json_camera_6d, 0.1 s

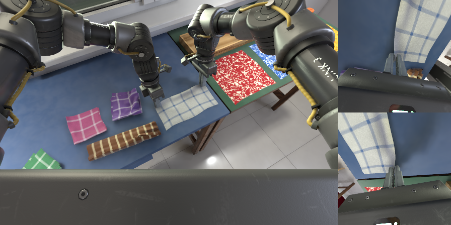R 151 -136 761, 7 64 77, -46 -66 59, 4. L -52 -38 709, 13 61 78, 46 66 -59, 8. Base. Head 0 62. Camera 1409, 0 -47 -88
{"right": {"position": [0.151, -0.136, 0.761], "rotation": [-0.886, 0.394, -0.243, -0.457, -0.664, 0.591], "gripper": 0.004}, "left": {"position": [-0.052, -0.038, 0.709], "rotation": [0.881, -0.432, 0.193, 0.455, 0.663, -0.594], "gripper": 0.008}, "base": [0.000, 0.000, 0.000], "head": [-0.001, 1.081]}

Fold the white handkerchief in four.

{"right": {"position": [0.151, -0.136, 0.761], "rotation": [-0.886, 0.392, -0.248, -0.461, -0.681, 0.570], "gripper": 0.008}, "left": {"position": [-0.052, -0.040, 0.710], "rotation": [0.879, -0.434, 0.196, 0.462, 0.680, -0.568], "gripper": 0.010}, "base": [0.000, 0.000, -0.001], "head": [-0.004, 1.082]}
